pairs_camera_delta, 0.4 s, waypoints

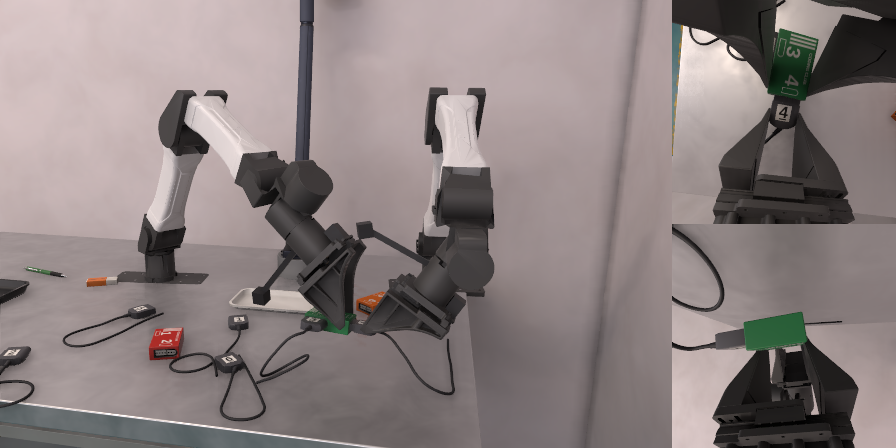R 9 144 856, 66 73 -14, 28 -6 96, 44. L 51 149 846, -55 80 22, 27 -8 96, 34. Camera 411, 1 -97 -24

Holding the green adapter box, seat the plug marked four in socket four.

R: position x=+0 y=-1 z=-2 rotation rx=-0.1 ry=+0.1 rz=-0.1 grip=-10 | L: position x=-2 y=-1 z=-1 rotation rx=+0.0 ry=-0.4 rz=+0.2 grip=-10
